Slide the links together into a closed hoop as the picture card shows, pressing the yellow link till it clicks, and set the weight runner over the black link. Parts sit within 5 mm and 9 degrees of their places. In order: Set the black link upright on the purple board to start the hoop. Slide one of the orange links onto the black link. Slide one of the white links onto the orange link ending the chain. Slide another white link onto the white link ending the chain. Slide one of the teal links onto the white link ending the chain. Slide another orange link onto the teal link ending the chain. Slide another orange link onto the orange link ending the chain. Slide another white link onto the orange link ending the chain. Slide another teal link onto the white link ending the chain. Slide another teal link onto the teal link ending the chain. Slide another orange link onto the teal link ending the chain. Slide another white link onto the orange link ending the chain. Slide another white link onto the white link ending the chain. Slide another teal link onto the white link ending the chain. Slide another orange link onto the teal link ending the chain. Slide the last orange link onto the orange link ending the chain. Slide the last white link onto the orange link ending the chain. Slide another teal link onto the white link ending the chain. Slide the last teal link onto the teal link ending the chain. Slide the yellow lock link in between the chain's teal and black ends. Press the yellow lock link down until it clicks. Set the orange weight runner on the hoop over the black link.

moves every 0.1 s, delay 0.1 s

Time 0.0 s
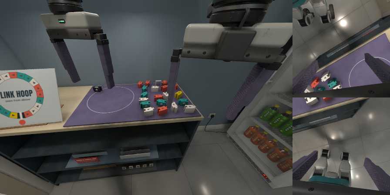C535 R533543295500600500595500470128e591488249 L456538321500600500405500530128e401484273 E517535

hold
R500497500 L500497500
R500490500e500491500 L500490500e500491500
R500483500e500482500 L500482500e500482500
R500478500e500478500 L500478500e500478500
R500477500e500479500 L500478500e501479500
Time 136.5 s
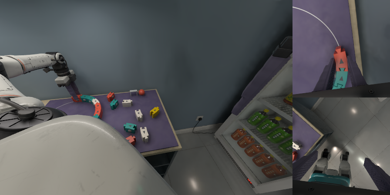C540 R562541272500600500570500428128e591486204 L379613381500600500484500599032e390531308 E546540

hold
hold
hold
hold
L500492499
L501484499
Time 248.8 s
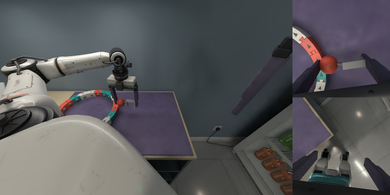C540 R562541272500600500570500428128e591487204 L469600349500600501600500498112e399539321 E546540

Re500500500 L480500476499457500500e481504479
L480500477499457500500
L480500477499457500500
L480500476499459501500
L484499479500465501500
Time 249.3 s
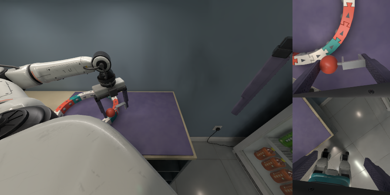C540 R562541272500600500570500428128e591487204 L458601335500600501569499572112e389540307 E546540

L488499484500473500500e491503482
L492500490499482500500e493503488
L495500494499489500500e498502494
hold
L499500499500499500500
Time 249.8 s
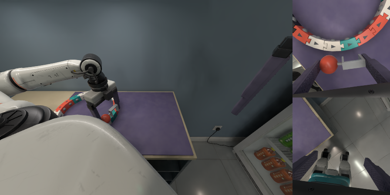C540 R562541272500600500570500428128e591487204 L454601330500600500543500590112e385541301 E546540

hold
hold
B500500501
B500500509
B500500522
B500500538
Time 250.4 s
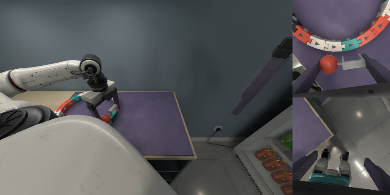C540 R562542272500600500570500428128e591487205 L454601330500600501543500590112e384541299 E546540

R499500501 B500500551
L499499500500499500500 B500500561
B500500566
B500500568
B500500566
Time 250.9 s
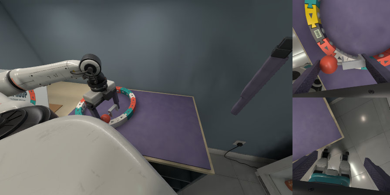C540 R562542272500600500570500428128e591487207 L454601330500600501542499591112e383541297 E546540

B500500560
B500500549
B500500537
B500500522
L501500500
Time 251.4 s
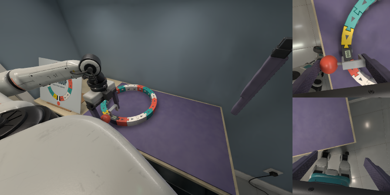C540 R562542272500600500570500428128e591487205 L454601330500600501542499591112e385541300 E546540

R501500499
hold
hold
hold
L500507500
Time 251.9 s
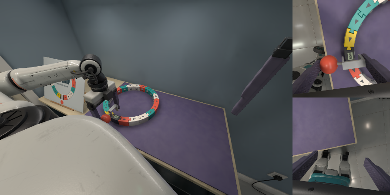C540 R562542272500600500570500428128e591487204 L454601330500600501542499591112e385541301 E546540

L500513500
L500512500
L500507500
L500503500
hold
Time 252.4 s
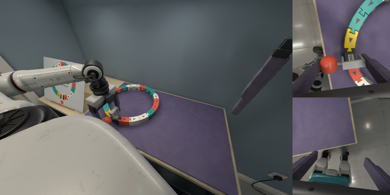C540 R562542272500600500570500428128e591487204 L454606330500600501542499591112e385540300 E546540

hold
L500501500
L499504500
L499507501
L500509501
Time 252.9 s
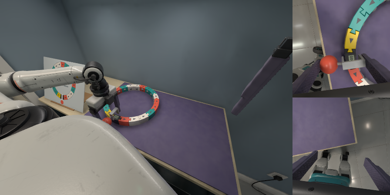C540 R562542272500600500570500428128e591487204 L454608330500600501542499591112e385540300 E546540

L500512500
L500515500
L500516500
L500514500
L500510500
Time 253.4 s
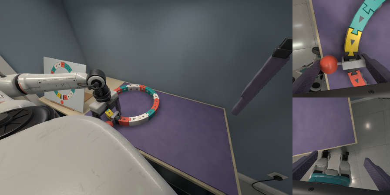C540 R562542272500600500570500428128e591487204 L454616330500600501542500591112e385539301 E546540

L500506500500500500516
L500503500
hold
hold
L500500500500500500500
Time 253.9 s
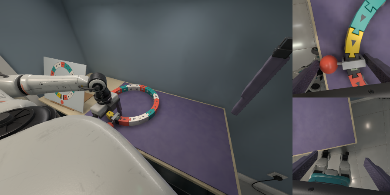C540 R562542272500600500570500428128e591487204 L454618330500600501542499591128e385539301 E546540

hold
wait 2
L500491500e499505497
L500481500
L500472499
L501465499
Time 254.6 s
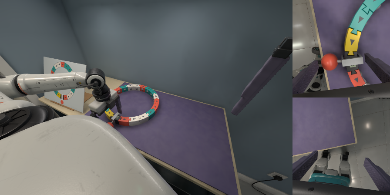C540 R562541272500600500570500428128e591487204 L454610330500600501542499591128e385540300 E546540

L505459497
L511455495
L519456492e515502528
L524460489e522500536
L525468488
